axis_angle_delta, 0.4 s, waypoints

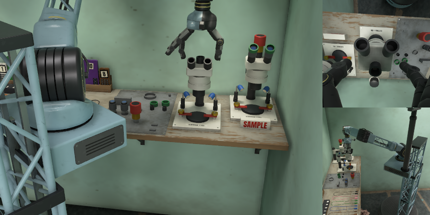R 759 149 296, 0 1 -100, -61 79 1, 113, tips 0 -70 176, 30 124 157, 0 67 179, -30 125 157. Base. Camera -305 -753 717, 62 66 -43, 73 -69 -1

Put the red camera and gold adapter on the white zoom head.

position: -0.3 0.2 1.6; gripper: 10.3; thumb: 0.0 0.7 0.0; index: 0.0 0.0 0.0; middle: 0.0 -0.6 -0.1; ring: 0.0 0.0 0.0
base: 0.0 0.0 0.0
